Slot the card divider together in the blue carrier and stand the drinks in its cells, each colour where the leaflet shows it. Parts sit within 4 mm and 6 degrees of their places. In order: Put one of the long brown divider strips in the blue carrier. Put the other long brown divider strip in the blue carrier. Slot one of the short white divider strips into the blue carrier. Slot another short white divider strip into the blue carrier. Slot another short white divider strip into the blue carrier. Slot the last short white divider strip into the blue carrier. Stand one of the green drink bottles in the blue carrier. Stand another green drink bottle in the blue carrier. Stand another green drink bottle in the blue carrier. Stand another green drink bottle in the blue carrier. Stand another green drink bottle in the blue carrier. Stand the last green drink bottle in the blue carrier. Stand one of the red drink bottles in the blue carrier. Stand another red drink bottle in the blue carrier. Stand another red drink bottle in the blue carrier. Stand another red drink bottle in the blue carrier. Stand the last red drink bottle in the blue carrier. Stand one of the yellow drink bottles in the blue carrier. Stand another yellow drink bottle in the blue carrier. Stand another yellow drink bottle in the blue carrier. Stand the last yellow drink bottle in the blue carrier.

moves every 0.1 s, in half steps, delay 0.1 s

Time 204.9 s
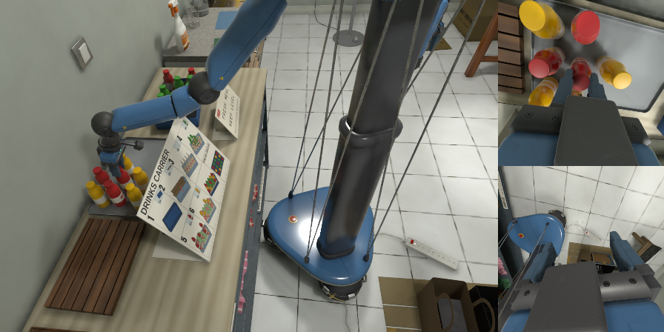C550 R669700567500600500597500525094e625665504 L364714432480598502510500599029e453643450

L500464500
L500438500
L500414500
L503400503
L504398510
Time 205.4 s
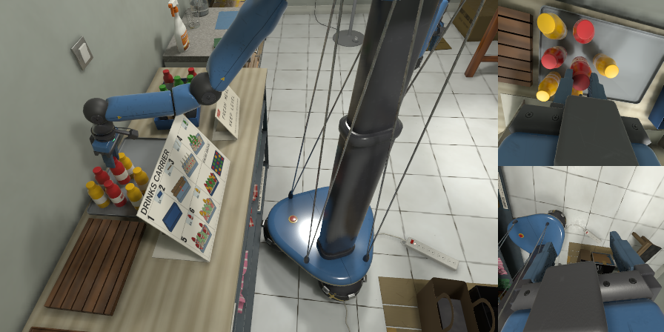C550 R669700567500600500597500525094e625665504 L364698432480598502510500599029e454644450

L510404530
L515414553
L520434575
L526452589
L528466598
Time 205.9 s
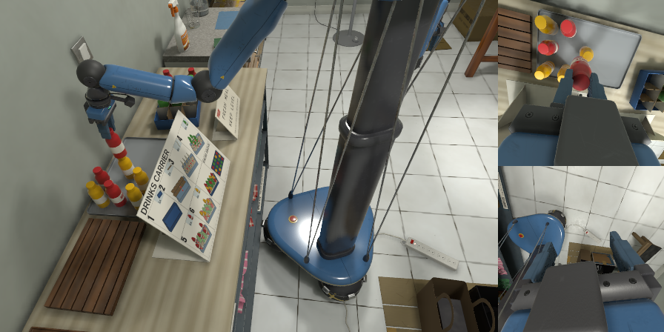C550 R669700567500600500597500525094e625665504 L368676445479598502510500599029e454645455

L528476601
L528488601501500501500
L528494601501500504500
L528498601501500504500
L530500602
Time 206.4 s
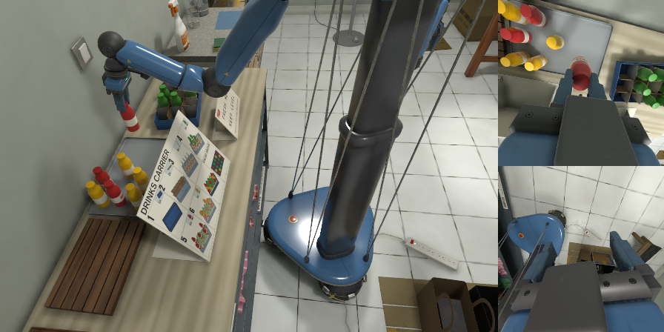C550 R669700567500600500597500525094e625665504 L376672473477597502510500600029e460650466

L530504602501500501500
L530508599
L530508599501500499500
L530508599
L530510599499500496500
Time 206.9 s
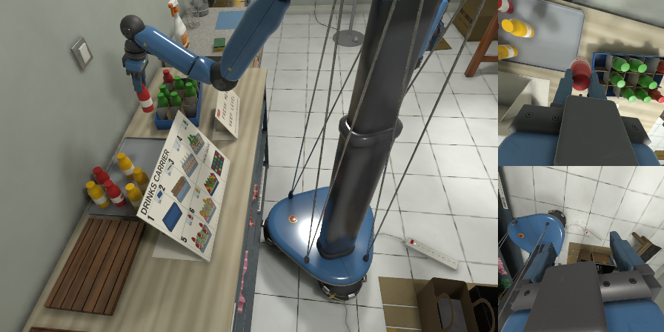C550 R669700567500600500597500525094e625665504 L384673501477597502510500600029e465653478

L531512601500500494500
L531514601
L530514599
L528512598499502499500
L528512598
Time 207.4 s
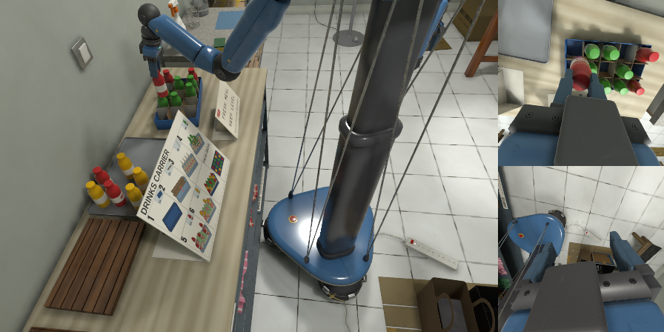C550 R669700567500600500597500525094e625665504 L392678529480598502510500600029e468651489

L528512595
L527512585
L519506562
L512502538
L505500517
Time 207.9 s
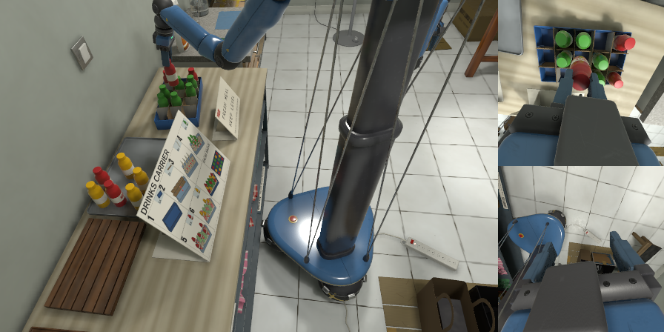C550 R669700567500600500597500525094e625665504 L399681551480598501510501599029e469647500

hold
hold
hold
L500510500
L499528499
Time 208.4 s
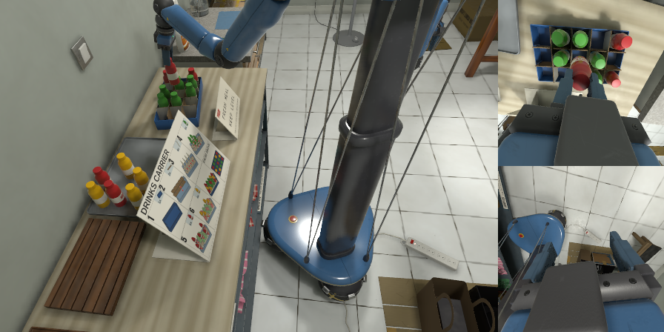C550 R669700567500600500597500525094e625665504 L399681552480598502510500599029e469647501

L500554497
L500574497
L500588500
L500594500
L501584499
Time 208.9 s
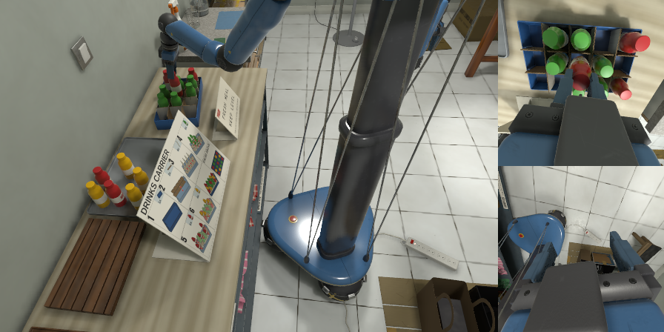C550 R669700567500600500597500525094e625665504 L399700552481598502510501599029e471649499

L501564499501498501500
L500540500
L500522500500500500515
hold
L501500499
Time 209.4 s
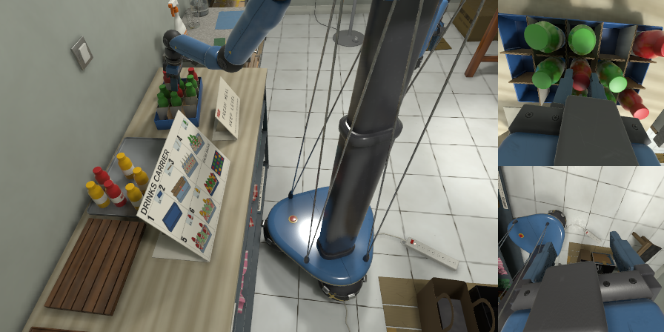C550 R669700567500600500597500525094e625665504 L399714552480598502510500600029e471649499

hold
hold
hold
L500476500
L500450497
L492434480
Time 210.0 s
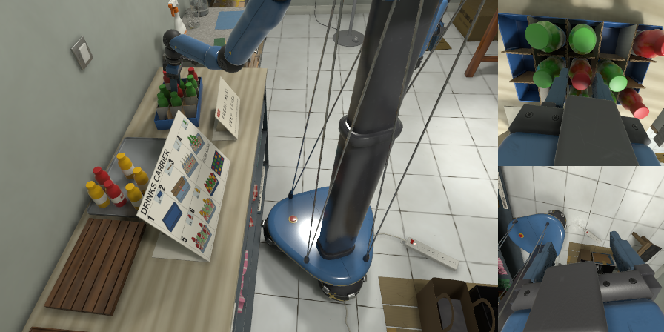C550 R669700567500600500597500525094e625665504 L399712552480598502510500600044e471649499

L482432459
L470444432500500503500
L460462410500500506500
L453478400500500506500
L453486398500500506500
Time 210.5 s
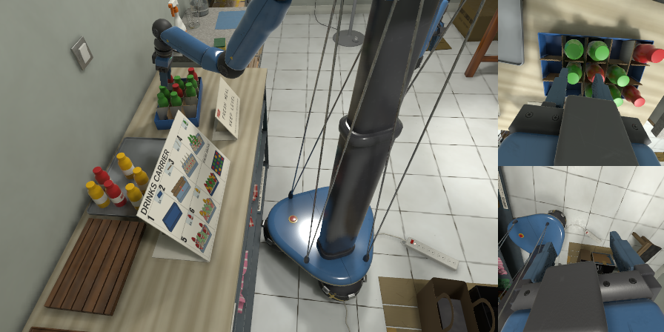C550 R669700567500600500597500525094e625665504 L393696538478597502510500600044e471652492

L455492399501500507500
L455498399500500508500
L453502400500500508500
L453504400500500508500
L455506399500500508500
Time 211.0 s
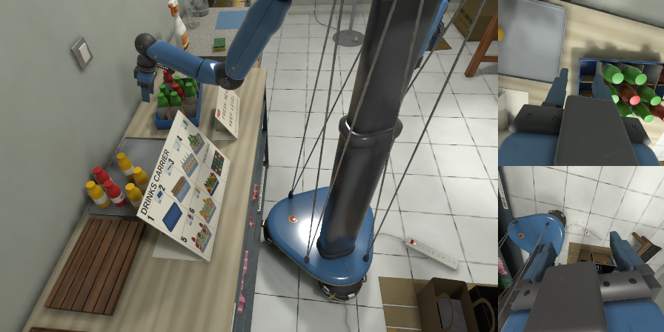C550 R669700567500600500597500525094e625665504 L380695510471596503510500599044e470655480

L453506398500500508500
L453508398500500508500
L453510400500498508500
L455510402501498507500
L455512399501500507500
